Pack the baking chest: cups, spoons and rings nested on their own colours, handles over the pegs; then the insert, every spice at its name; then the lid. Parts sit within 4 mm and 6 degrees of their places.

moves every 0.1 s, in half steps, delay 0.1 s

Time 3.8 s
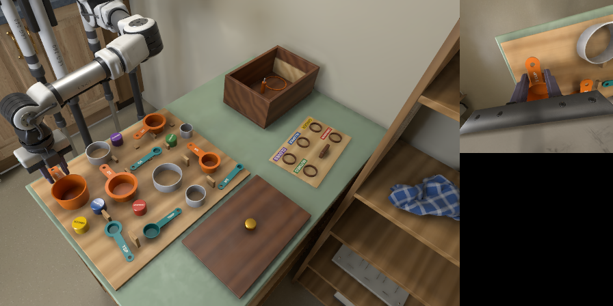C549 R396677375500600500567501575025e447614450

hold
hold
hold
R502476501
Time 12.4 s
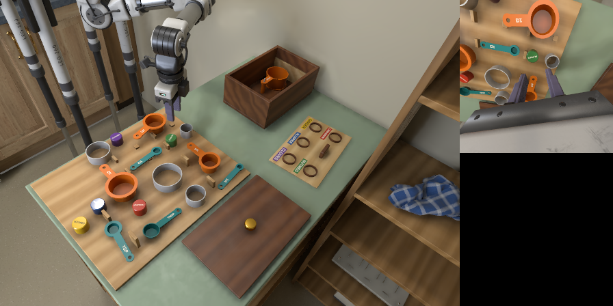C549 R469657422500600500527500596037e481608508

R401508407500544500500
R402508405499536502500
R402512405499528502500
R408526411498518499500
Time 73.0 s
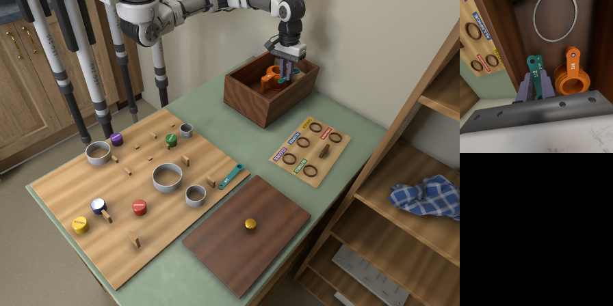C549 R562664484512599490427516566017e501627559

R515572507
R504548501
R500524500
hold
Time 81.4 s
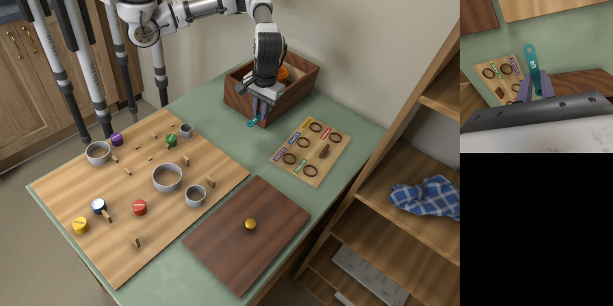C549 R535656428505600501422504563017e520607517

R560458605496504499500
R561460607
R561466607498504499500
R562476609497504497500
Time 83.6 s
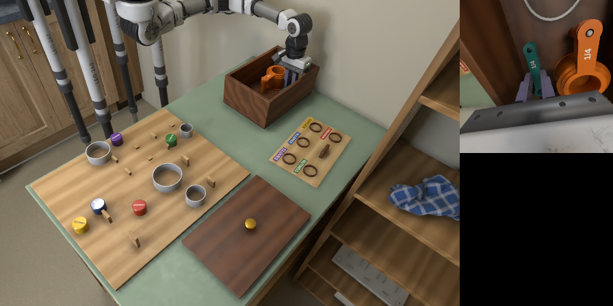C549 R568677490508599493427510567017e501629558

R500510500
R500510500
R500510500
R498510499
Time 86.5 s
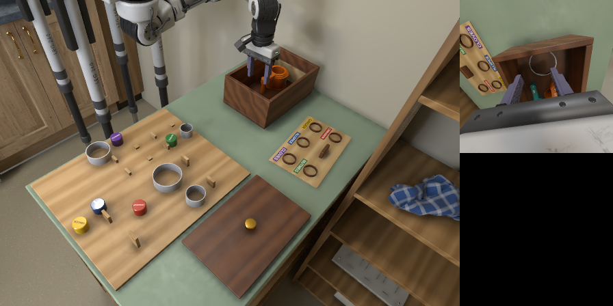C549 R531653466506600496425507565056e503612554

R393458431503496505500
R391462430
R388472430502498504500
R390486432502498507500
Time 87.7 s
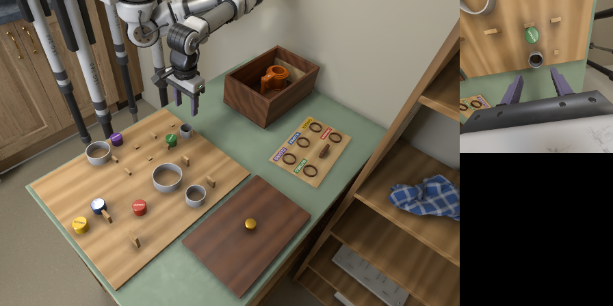C549 R477664432500600500422500563056e521605511

R498530499
R500510500
hold
hold
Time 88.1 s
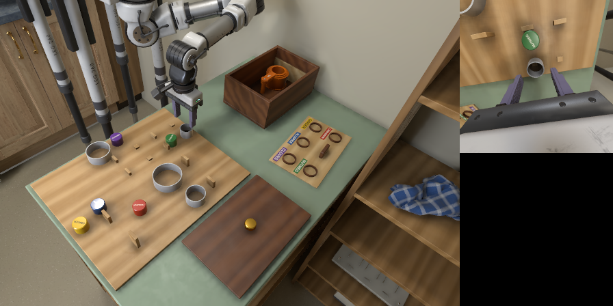C549 R476673432500600500422500563056e522608509

R503522500
R506544500
R503550500
R500540500
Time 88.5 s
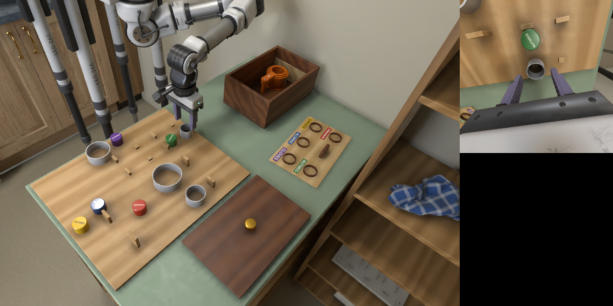C549 R476676432500600500422500563056e523610509

R500526500
R500516500
R500508500
hold
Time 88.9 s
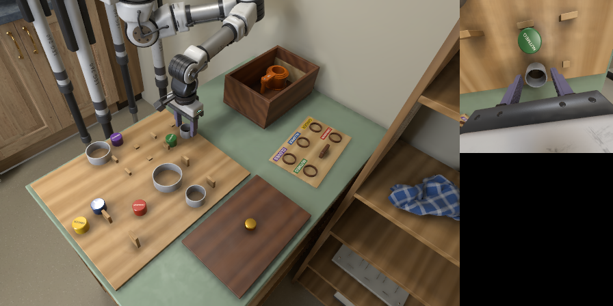C549 R477684432500600500422500563056e523613508

hold
R500500500500500500482
hold
hold
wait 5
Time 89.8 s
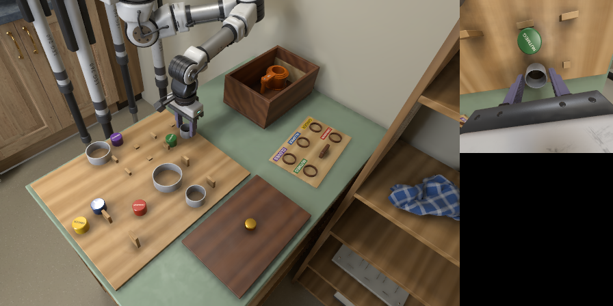C549 R477684432500600500422500563043e523613508

hold
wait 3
R502476501
R506452502
R524428515
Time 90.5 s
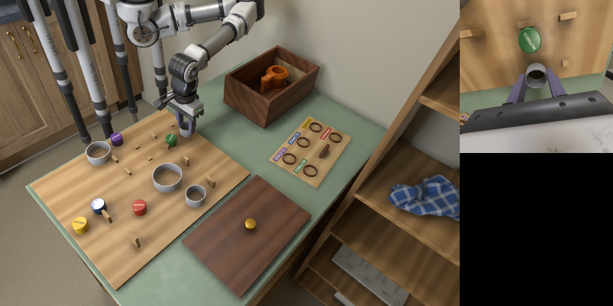C549 R477681432500600500422500563041e523613509

R545416531
R569418546500502500500
R584430559
R594442565500502500500e464514601
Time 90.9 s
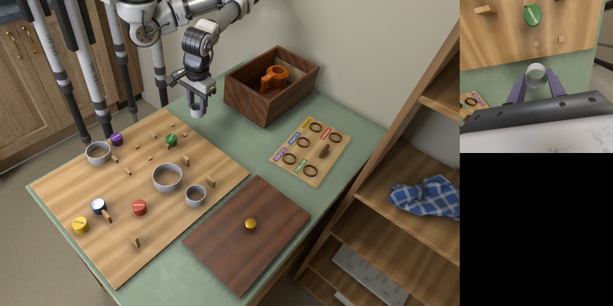C549 R488664439500600500423500563041e519607522

R599450566500504500500
R600454568
R599458569501504498500e454490569
R600466570501504498500e452476559
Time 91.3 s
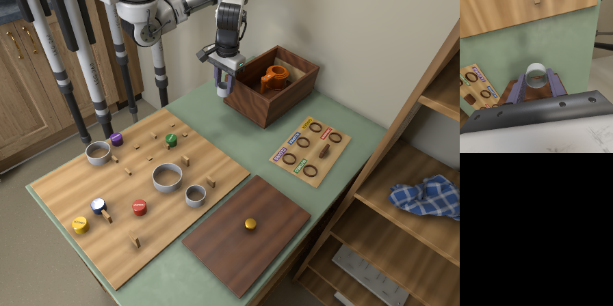C549 R508653454499600499424500565041e511610542

R603478570501504498500e461490548
R594504565
R582534558
R564568545501502498500
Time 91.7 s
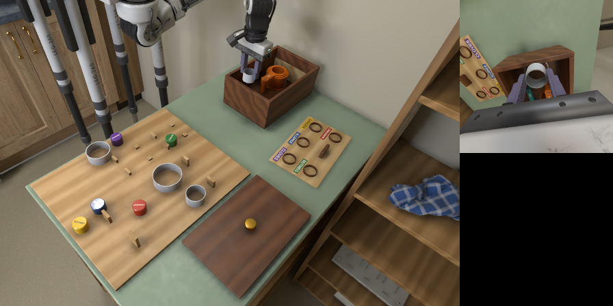C549 R528651468499600499426500567041e503609553

R545590531
R525598517
R512590508
R504568501
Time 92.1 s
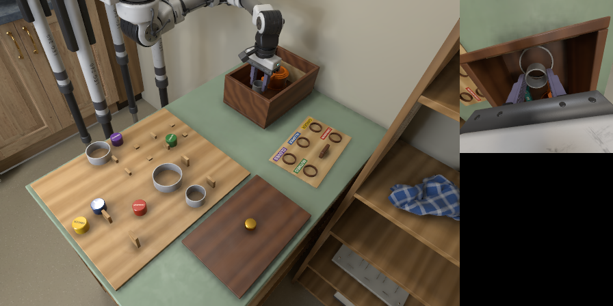C549 R537669474500600500426500567041e501619557

R500544500
R498522499
hold
R500500500
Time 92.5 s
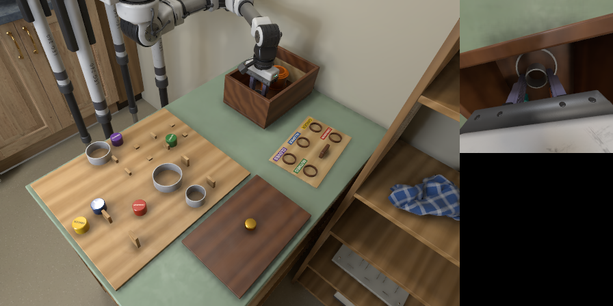C549 R537678474500600500426500567041e501625558

hold
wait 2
R500514500
R498526499
R498528499499500502500
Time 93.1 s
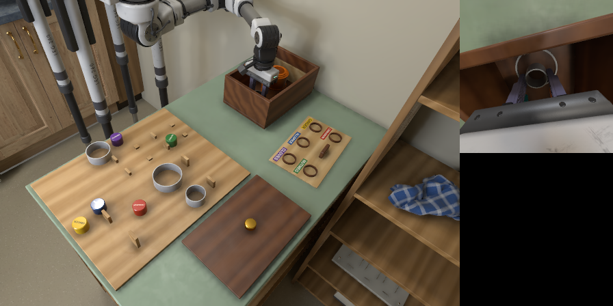C549 R537679475500600500426500567041e501625558

R500518500499500502509
R502510501
hold
hold
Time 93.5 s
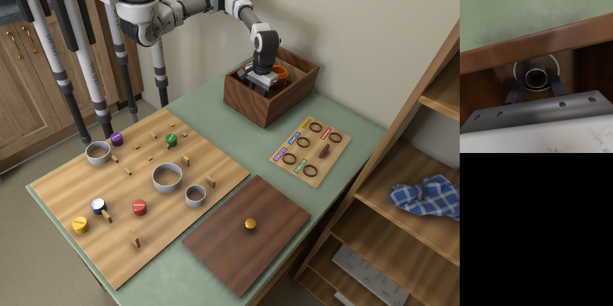C549 R537683475500600500426500567050e501627558

hold
hold
R500476500
R498450499
R497422492
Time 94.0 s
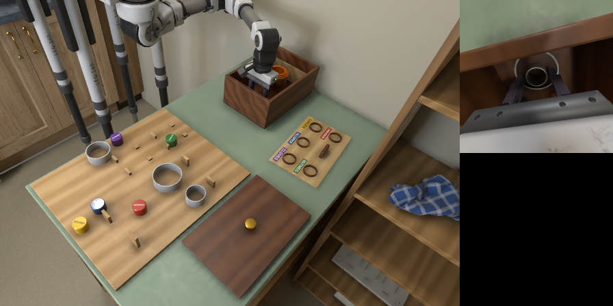C549 R537680474500600500426500567050e501627558

R492404482
R483402464
R476414445500500500520
R466434423500498500500
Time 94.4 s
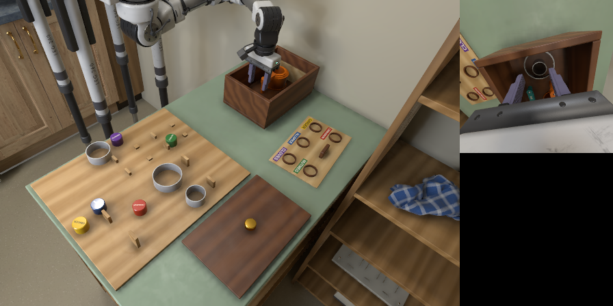C549 R534660469500600499426500567050e503617555

R457452405
R449472393500498500500
R446490388500498500500
R446506385
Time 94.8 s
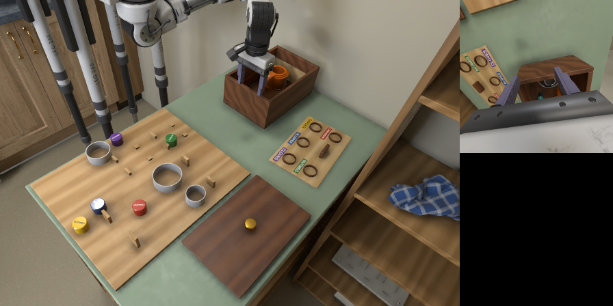C549 R525651448500600500425500566070e511608540

R446516385500498500500
R447522386500496500500
R447524386
R447526386
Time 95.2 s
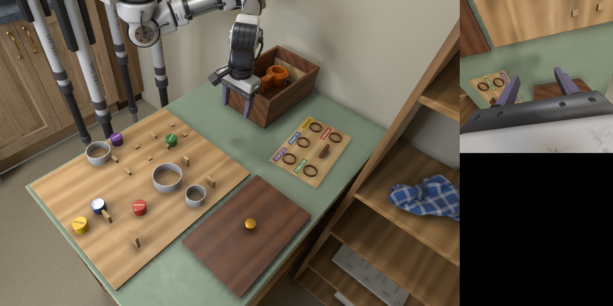C549 R513655424500600500424500565070e519604517

R446528388499498502500
R446528388
R447526386498498499500
R447526386498498499500
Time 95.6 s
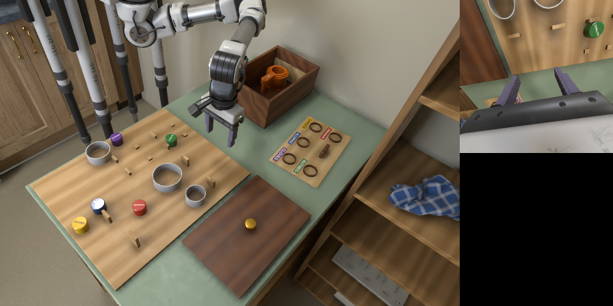C549 R502660400499600500423499564070e522604491

R449528388498498499500
R452532393
R456536404
R468538433
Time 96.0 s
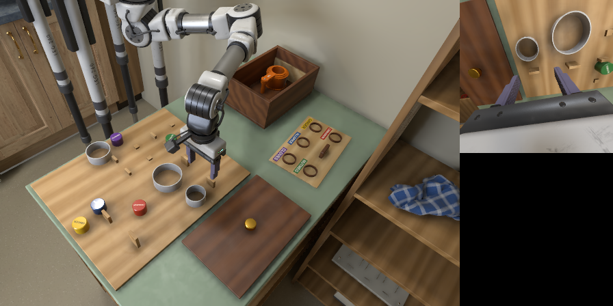C549 R491666376500600500422500563070e517607466

R483536462
R497524485
R501508496
hold
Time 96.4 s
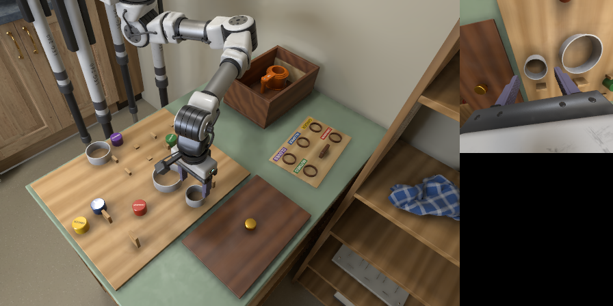C549 R488673369500600500422500563070e514611456

hold
hold
R502524501
R502546501
R502550501
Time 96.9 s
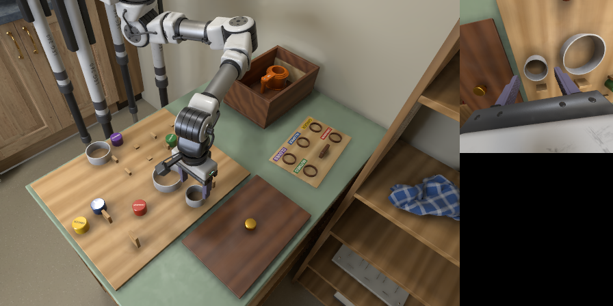C549 R488676369500600500422500563070e514612456

R500540500
R500528500
R500518500
hold
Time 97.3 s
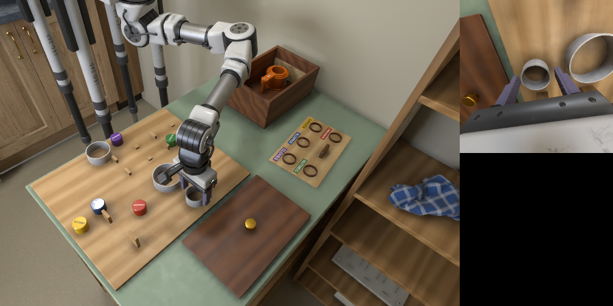C549 R488683369500600500422500563070e515616455

hold
R500500500500500500483
hold
hold
hold
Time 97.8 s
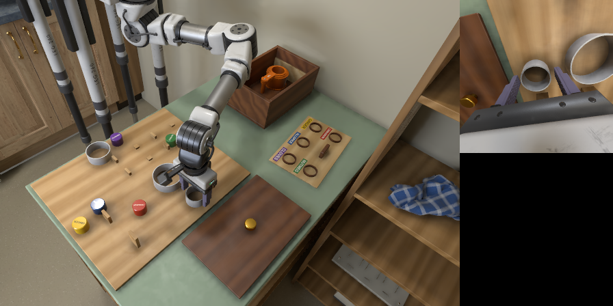C549 R488684369500600500422500563070e515616455

hold
hold
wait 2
R502476501
R506450508
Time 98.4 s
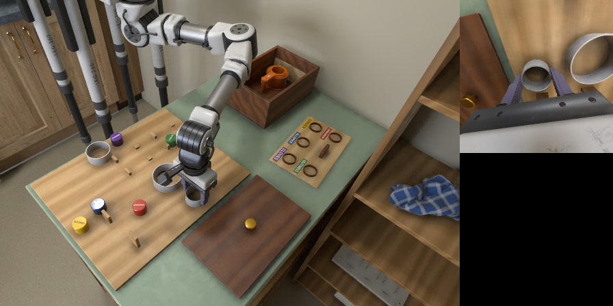C549 R488684369500600500422500563055e515616455

R515426531
R527418558
R539422584
R546434600
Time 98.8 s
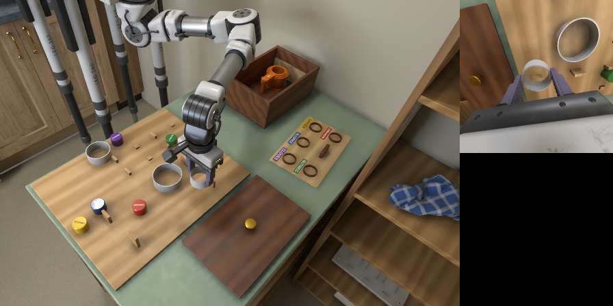C549 R492668378500600499422501563055e517609463

R551446607500502500500
R552454611
R552458614502502501500e509490618
R553458614502502501500e502494618
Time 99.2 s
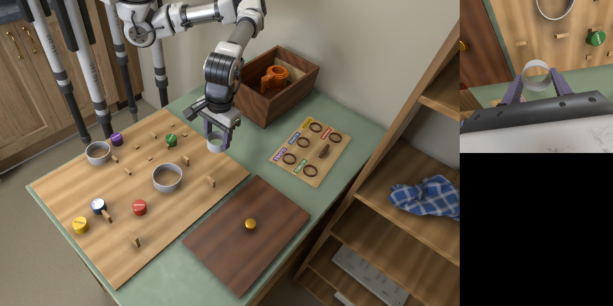C549 R503657400500600499423501564055e521603486

R553458614502504501500e495498617
R553458614e486496615
R554460612
R554460612500502500500
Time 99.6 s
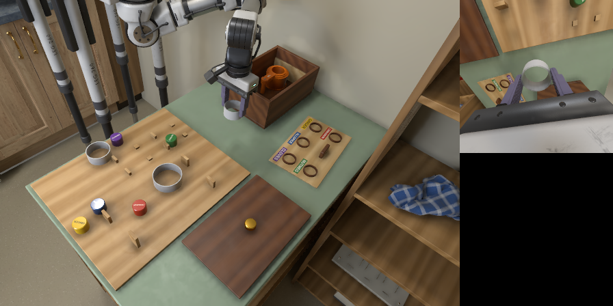C549 R514648424500600499424501565055e520602511

R554466615
R554476615503502500500
R554492615503502500500
R554508612502502501500e447502592
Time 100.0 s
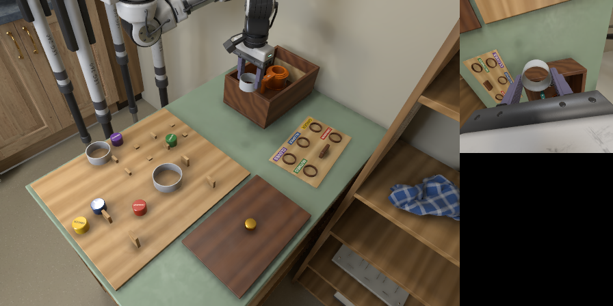C549 R525642449500600499425501566055e513603534

R547532601500502500500e447506583
R539554586e458524567
R530580566
R522596548
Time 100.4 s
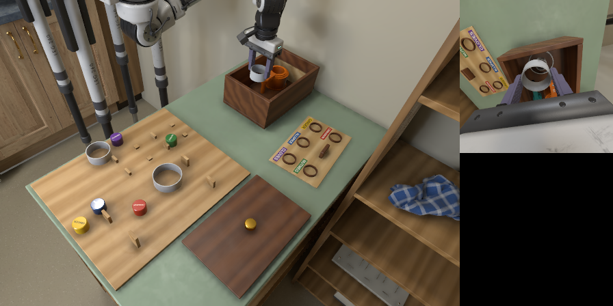C549 R534650469500600499426501567055e503607551

R512598529
R507590514
R502568504500502500500
R500546500
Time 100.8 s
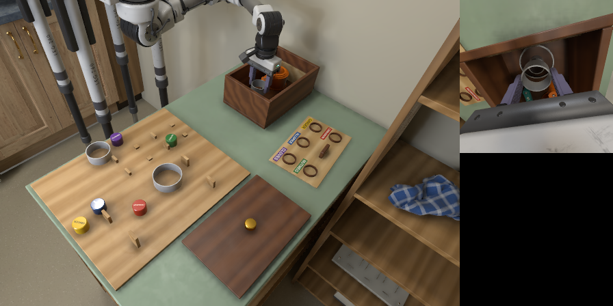C549 R537670475500600500426500567055e501617557

R498522499
hold
hold
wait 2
R500516500
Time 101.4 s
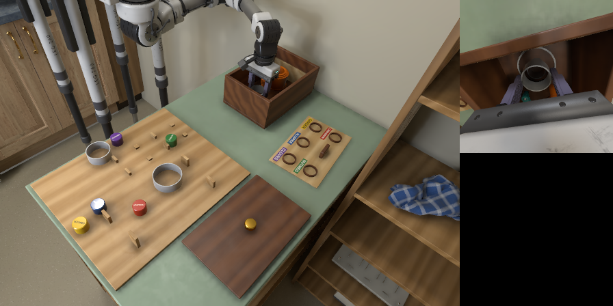C549 R537674474500600499426501568055e501620558

R499532502
R499538502
R500532500
R500524500
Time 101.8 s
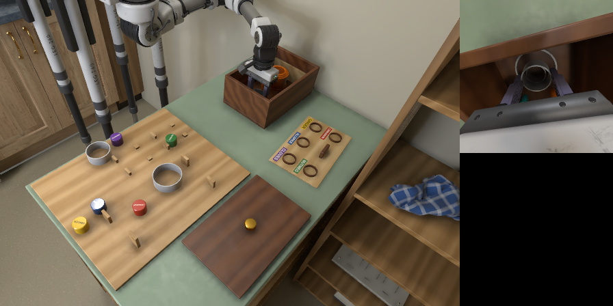C549 R537679475500600500426500568055e501623558

R500516500500500500509
R500508500
hold
hold
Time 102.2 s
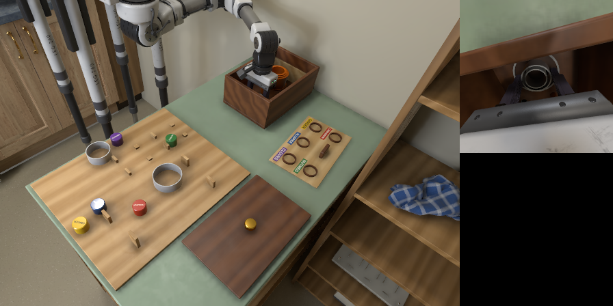C549 R537683475500600500426500568064e501625558

hold
hold
R500476500
R500448500
R500414500
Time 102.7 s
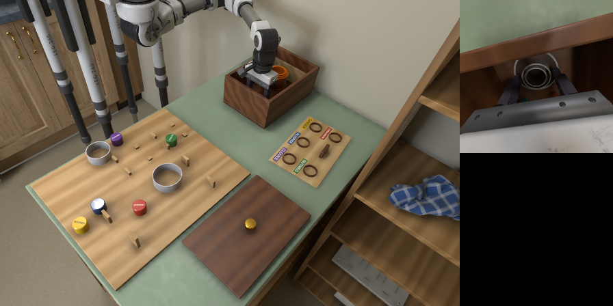C549 R537680475500600499426501568064e501624558

R498396499
R481400489
R458420475500500500520
R427446456
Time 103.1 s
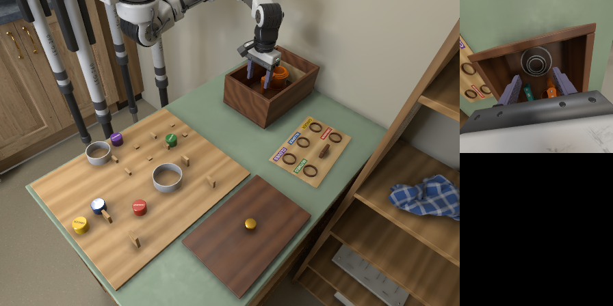C549 R534660473500600499426501568064e500614557

R403468441
R390490435502502501500
R386504433
R384512432499504502500
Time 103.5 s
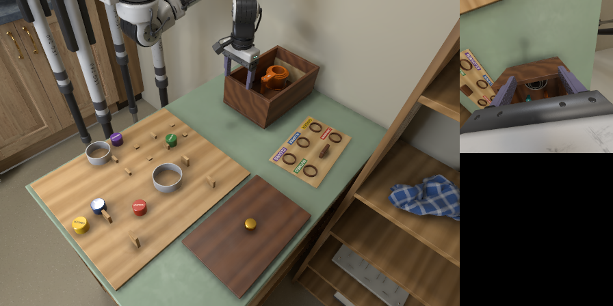C549 R514654461501600500427500568084e503606551

R384514432499504502500
R384516435499504502500
R384518435500504503500e541474401
R384518435500504503500e551498380
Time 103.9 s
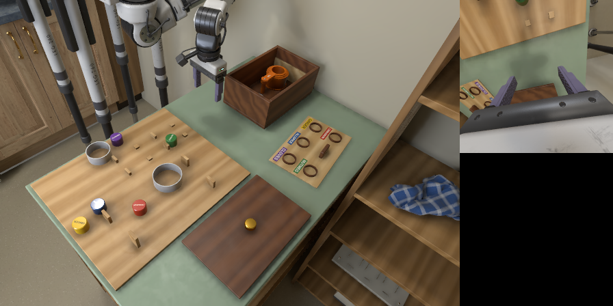C549 R490657447501600500429501570084e510600537

R383516434499504502500e546504360
R384516435499504502500e540516347
R384516435500504500500e522500340
R384516435500504500500e507508329
